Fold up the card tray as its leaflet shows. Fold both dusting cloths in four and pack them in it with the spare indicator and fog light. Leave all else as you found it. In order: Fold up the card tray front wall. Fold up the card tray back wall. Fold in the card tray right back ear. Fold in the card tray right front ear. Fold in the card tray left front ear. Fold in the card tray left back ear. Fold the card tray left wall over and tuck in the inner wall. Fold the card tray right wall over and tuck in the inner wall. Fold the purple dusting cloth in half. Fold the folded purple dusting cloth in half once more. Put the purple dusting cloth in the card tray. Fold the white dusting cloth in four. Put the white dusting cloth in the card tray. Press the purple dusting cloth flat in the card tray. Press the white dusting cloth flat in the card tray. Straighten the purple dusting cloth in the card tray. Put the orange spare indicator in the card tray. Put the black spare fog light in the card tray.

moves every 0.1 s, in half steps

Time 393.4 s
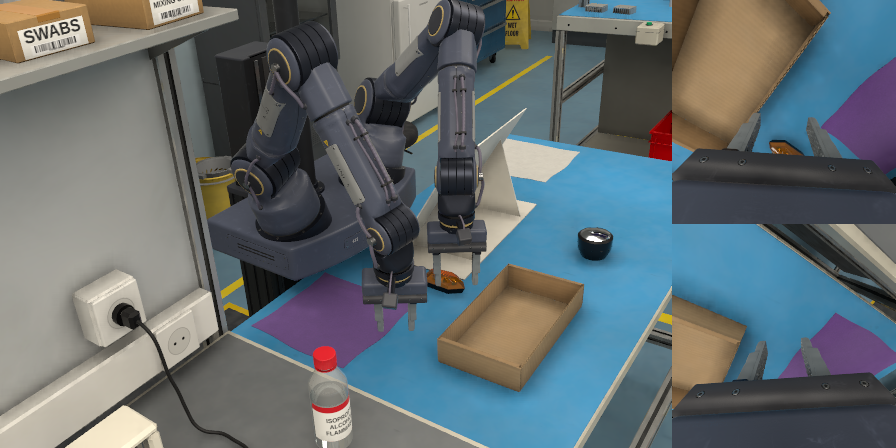C528 R509698516501598518400499508045e478573532 L541699552500600500401500510061e550583605

R456514515489532499503 L450516521498532501497
R455518515490532501500 L453518524500530500500
R453522518491532503504 L452520527500532500497
R454524520491532505500 L452522527500532500500
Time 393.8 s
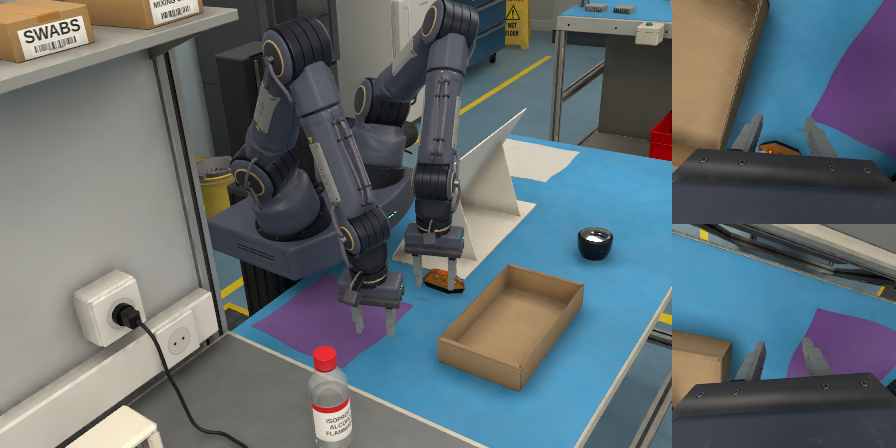C528 R499702519503599511405499532049e476571534 L531703556500600500406500533055e547583603

R453524522491532505500 L452522527500532500500
R450524521491532505500 L452522527500532500500
R452524521491532503500 L453520529500530500495
R458522519492528503500 L456518526500528500500
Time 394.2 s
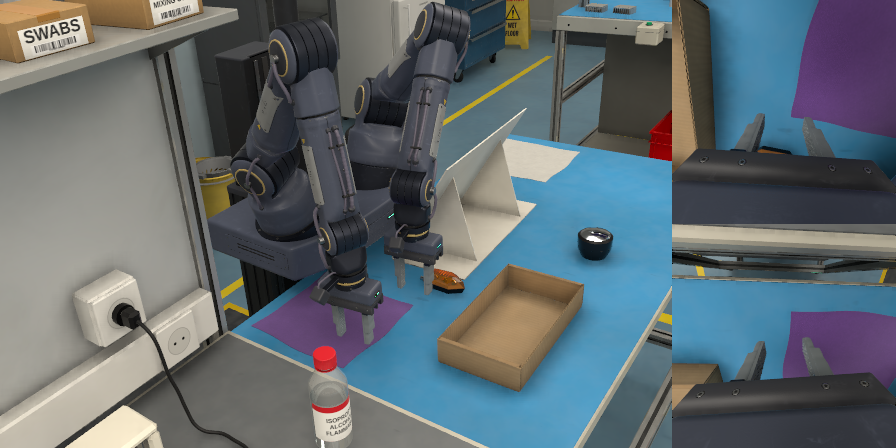C528 R490707523502600505414499550049e479572534 L522707561500600500414500551050e542584600

R463518517492524503500 L465516520500524500500
R474510511494516502500 L477510514498516501500
R485506507498510501500 L487506511498508501500
hold
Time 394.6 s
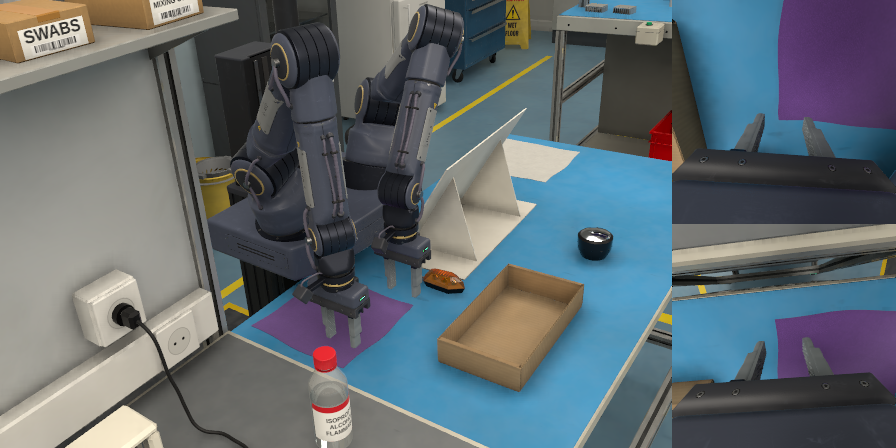C528 R484710525501600501421500562049e479573533 L516710564500600500422500562050e539584598

hold
L501500502500500500500
hold
B498500500
L499498503 B488500500
